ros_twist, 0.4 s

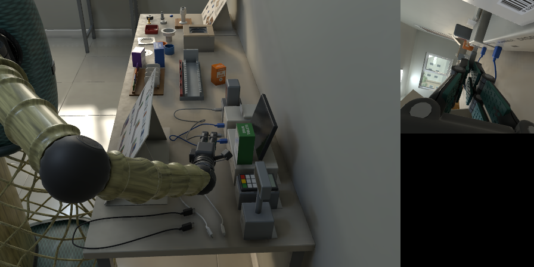R 675 -226 108, 36 93 -8, 0 -8 -100, 8. Base. Camera 394 -1217 853, 20 79 -58, 97 -24 1

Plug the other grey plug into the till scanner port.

twist: {linear: {x: 0.003, y: 0.001, z: -0.026}, angular: {x: 0.00, y: 0.00, z: 0.00}}
gripper: {position: 0.005}
cmd_vel: {linear: {x: 0.000, y: 0.000}, angular: {z: 0.000}}
